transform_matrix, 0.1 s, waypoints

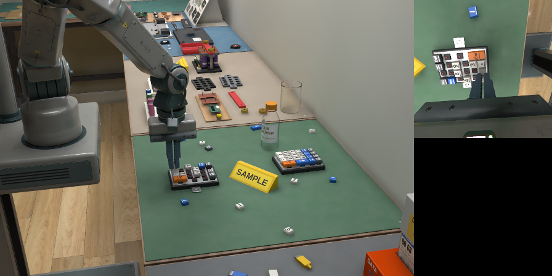R 356 -144 44, 0 0 -100, -100 -1 0, 4. Base. Camera 249 -1245 652, 15 88 -44, 98 -18 -2
matrix: 0.006 -1.000 -0.004 0.356 -1.000 -0.006 0.003 -0.144 -0.003 0.004 -1.000 0.044; gripper: 0.004
base: 0.000 0.000 0.000

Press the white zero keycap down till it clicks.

matrix: -0.011 -1.000 -0.004 0.357 -1.000 0.011 0.003 -0.143 -0.003 0.004 -1.000 0.026; gripper: 0.007
base: 0.001 0.000 0.000
